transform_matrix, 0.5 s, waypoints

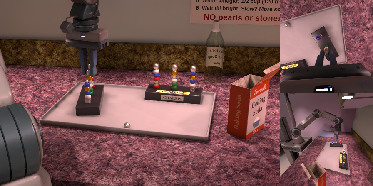R 617 14 110, 0 0 -100, 24 97 0, 17. Base. Camera -440 -298 494, 91 14 -39, 15 -99 -1
matrix: -0.970 0.242 -0.001 0.617 0.242 0.970 0.003 0.014 0.002 0.003 -1.000 0.110; gripper: 0.017
base: 0.000 0.000 0.000

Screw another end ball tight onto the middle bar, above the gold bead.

matrix: -0.989 0.149 -0.002 0.617 0.149 0.989 0.003 0.014 0.002 0.002 -1.000 0.109; gripper: 0.024
